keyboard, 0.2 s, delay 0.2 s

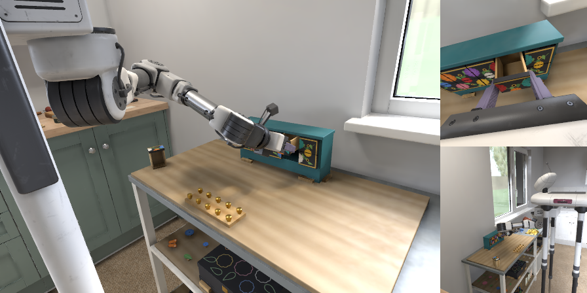R 168 293 712, 63 49 60, 70 -1 -72, 59. Base. Camera 427, -3 36 93, 100 8 0

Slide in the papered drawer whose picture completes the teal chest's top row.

> d6 w6 z15
